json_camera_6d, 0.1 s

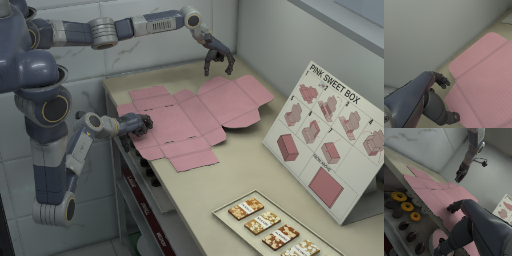R -180 29 1807, 31 58 75, 62 -72 30, 94, tips 15 -8 124, 24 101 126, 6 102 126, -10 40 66, -21 39 60. L 92 -204 1980, -6 86 51, -93 13 -34, 69, tips 15 -5 125, 24 -89 126, 6 -89 126, -10 -40 66, -21 -39 59. Base. Camera 984, 0 -84 -54
{"right": {"position": [-0.180, 0.029, 1.807], "rotation": [-0.715, -0.374, 0.591, 0.624, -0.722, 0.298], "gripper": 0.094, "thumb": [0.015, -0.008, 0.124], "index": [0.024, 0.101, 0.126], "middle": [0.006, 0.102, 0.126], "ring": [-0.010, 0.040, 0.066], "little": [-0.021, 0.039, 0.060]}, "left": {"position": [0.092, -0.204, 1.980], "rotation": [0.354, 0.502, -0.789, -0.933, 0.131, -0.335], "gripper": 0.069, "thumb": [0.015, -0.005, 0.125], "index": [0.024, -0.089, 0.126], "middle": [0.006, -0.089, 0.126], "ring": [-0.010, -0.040, 0.066], "little": [-0.021, -0.039, 0.059]}, "base": [0.000, 0.000, 0.000]}

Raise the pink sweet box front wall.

{"right": {"position": [-0.181, 0.035, 1.809], "rotation": [-0.714, -0.374, 0.591, 0.632, -0.707, 0.317], "gripper": 0.090, "thumb": [0.015, -0.008, 0.125], "index": [0.023, 0.099, 0.126], "middle": [0.006, 0.096, 0.127], "ring": [-0.010, 0.040, 0.066], "little": [-0.021, 0.039, 0.060]}, "left": {"position": [0.098, -0.206, 1.984], "rotation": [0.354, 0.502, -0.789, -0.933, 0.132, -0.335], "gripper": 0.073, "thumb": [0.015, -0.003, 0.125], "index": [0.024, -0.091, 0.126], "middle": [0.006, -0.091, 0.126], "ring": [-0.010, -0.040, 0.066], "little": [-0.021, -0.039, 0.059]}, "base": [0.000, 0.000, 0.000]}
